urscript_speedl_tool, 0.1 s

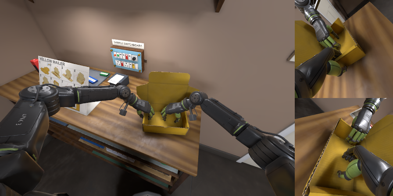R 137 570 409, 0 100 1, -96 0 28, 47, tips 15 15 125, 21 78 125, 4 78 125, -13 78 121, -27 80 109. L -18 564 423, 0 100 8, -100 0 5, 18, tips 15 -42 123, 21 -75 125, 4 -76 125, -13 -76 121, -27 -76 109. Base. Head 12 43. Camera 587, 0 69 72, 100 0 0

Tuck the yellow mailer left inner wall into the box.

speedl(in_tool([0.000, 0.000, 0.000, 0.00, 0.00, 0.00]), a=5) # right
rq_move(128) # right
set_thumb([0.000, 0.000, 0.000]) # right
set_index([-0.011, -0.004, -0.002]) # right
set_middle([0.000, 0.000, 0.000]) # right
set_ring([0.000, 0.000, 0.000]) # right
set_little([0.000, 0.000, 0.000]) # right
speedl(in_tool([0.000, 0.000, 0.000, 0.00, 0.00, 0.00]), a=5) # left
rq_move(246) # left
set_thumb([0.000, 0.000, 0.000]) # left
set_index([0.003, -0.056, 0.018]) # left
set_middle([-0.001, -0.048, 0.025]) # left
set_ring([-0.001, -0.020, 0.003]) # left
set_little([0.000, 0.000, 0.000]) # left
set_base([0.000, 0.000, 0.00])
set_head([0.00, 0.00])
